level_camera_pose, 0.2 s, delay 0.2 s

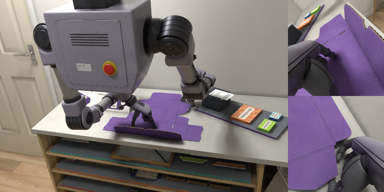R 190 822 1392, 5 98 -20, -25 21 95, 27, tips 15 18 108, 23 75 110, 5 43 74, -11 40 66, -27 37 59. L -68 817 1221, -1 100 -1, -99 0 14, 73, tips 15 13 122, 26 -107 124, 5 -44 74, -11 -40 66, -27 -37 60. Base. Camera 829, -4 47 88, 100 9 0
R547706598505598480475521595027t500500500i500500500m500500500r500500500l500500500 L483704555499600499401500514073t500500500i500500500m500500500r500500500l500500500 B500500500

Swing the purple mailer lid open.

R546706594505598480475520595026r500499500l500500499 L483708555500600499401500514059t497494501i500496497
